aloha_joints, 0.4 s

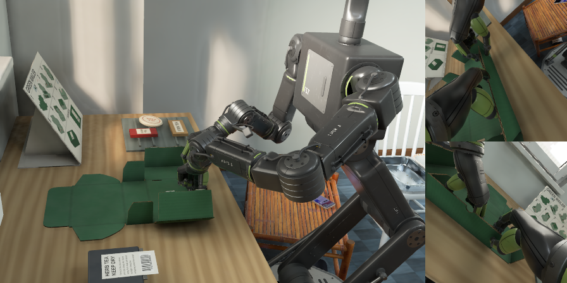R joints 3 14 -33 127 -9 -75 28, 417 -75 55, 26 5 -97, 95 17 26, 7, tips 16 36 122, 22 59 124, 6 57 122, -10 41 64, -21 39 58. L joints 64 33 -85 95 82 -55 -30, 431 43 22, 1 11 -99, -6 99 11, 64, tips 15 -8 124, 23 -86 125, 7 -86 125, -10 -40 66, -21 -39 59. Torso joints 394. Base. Camera 699 1161 739, -24 -87 -42, -97 23 7
[1.113, 0.571, -1.479, 1.652, 1.425, -0.959, -0.522, 0.66, 0.015, -0.008, 0.124, 0.023, -0.086, 0.125, 0.007, -0.086, 0.125, -0.010, -0.040, 0.066, -0.021, -0.039, 0.059, 0.054, 0.252, -0.577, 2.217, -0.160, -1.303, 0.490, 0.07, 0.016, 0.036, 0.122, 0.022, 0.059, 0.124, 0.006, 0.057, 0.122, -0.010, 0.041, 0.064, -0.021, 0.039, 0.058, 0.394, 0.000, 0.000, 0.000]

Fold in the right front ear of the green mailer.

[1.107, 0.553, -1.506, 1.626, 1.396, -0.974, -0.505, 0.73, 0.015, -0.008, 0.124, 0.025, -0.098, 0.124, 0.005, -0.087, 0.127, -0.010, -0.040, 0.066, -0.021, -0.039, 0.059, 0.068, 0.218, -0.602, 2.201, -0.190, -1.316, 0.492, 0.00, 0.018, 0.062, 0.111, 0.021, 0.043, 0.118, 0.005, 0.046, 0.117, -0.010, 0.041, 0.060, -0.021, 0.039, 0.054, 0.393, 0.000, 0.000, 0.000]
